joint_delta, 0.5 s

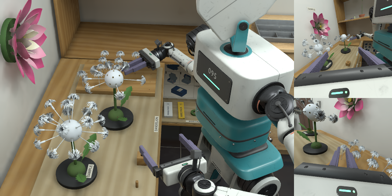R joints -24 20 83 71 -73 90 -94, 213 -634 883, 98 12 -17, 13 -99 4, 23. L joints 50 72 -66 119 156 -45 90, 360 79 1064, -1 -98 -17, -100 1 0, 128. Torso joints 391. Base. Camera 781 881 1924, -33 -73 -60, -91 41 1

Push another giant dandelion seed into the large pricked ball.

R569471467462454435466500 B500500500
